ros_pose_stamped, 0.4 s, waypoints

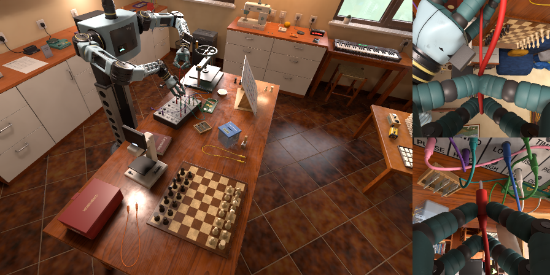R 464 48 948, 60 20 -77, -33 94 -2, 5, tips 18 -9 130, 19 11 131, -19 5 130, -19 -5 130. L 439 89 1100, 29 -82 -50, 94 33 0, 0, tips 19 4 110, 19 -7 110, -19 -6 129, -19 7 129. Base. Camera 1070 -934 1734, -27 64 -72, 90 43 5
right_pose: {position: {x: 0.4641, y: 0.0485, z: 0.9485}, orientation: {x: -0.162, y: 0.927, z: 0.048, w: 0.334}}
right_gripper: {position: 0.0047}
right_thumb: {thumb_x: 0.0182, thumb_y: -0.0095, thumb_z: 0.1302}
right_index: {index_x: 0.0186, index_y: 0.0115, index_z: 0.1307}
right_middle: {middle_x: -0.0186, middle_y: 0.0051, middle_z: 0.1297}
right_ring: {ring_x: -0.0186, ring_y: -0.0052, ring_z: 0.1297}
left_pose: {position: {x: 0.4393, y: 0.0889, z: 1.1002}, orientation: {x: 0.499, y: 0.706, z: -0.291, w: 0.409}}
left_gripper: {position: 0.0000}
left_thumb: {thumb_x: 0.0186, thumb_y: 0.0037, thumb_z: 0.1095}
left_index: {index_x: 0.0186, index_y: -0.0068, index_z: 0.1099}
left_middle: {middle_x: -0.0186, middle_y: -0.0063, middle_z: 0.1293}
left_ring: {ring_x: -0.0186, ring_y: 0.0070, ring_z: 0.1294}
base: {forward: 0.0000, left: 0.0000, turn_left: 0.000}

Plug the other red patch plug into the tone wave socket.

right_pose: {position: {x: 0.4648, y: 0.0186, z: 0.9480}, orientation: {x: -0.115, y: 0.933, z: 0.035, w: 0.340}}
right_gripper: {position: 0.0000}
right_thumb: {thumb_x: 0.0182, thumb_y: 0.0064, thumb_z: 0.1225}
right_index: {index_x: 0.0186, index_y: -0.0127, index_z: 0.1178}
right_middle: {middle_x: -0.0186, middle_y: -0.0144, middle_z: 0.1175}
right_ring: {ring_x: -0.0186, ring_y: 0.0147, ring_z: 0.1173}
left_pose: {position: {x: 0.4385, y: 0.0613, z: 1.0916}, orientation: {x: 0.499, y: 0.706, z: -0.291, w: 0.409}}
left_thumb: {thumb_x: 0.0186, thumb_y: -0.0041, thumb_z: 0.1035}
left_index: {index_x: 0.0186, index_y: 0.0053, index_z: 0.1007}
left_middle: {middle_x: -0.0186, middle_y: -0.0026, middle_z: 0.1279}
left_ring: {ring_x: -0.0186, ring_y: 0.0032, ring_z: 0.1279}
base: {forward: 0.0001, left: 0.0000, turn_left: 0.000}
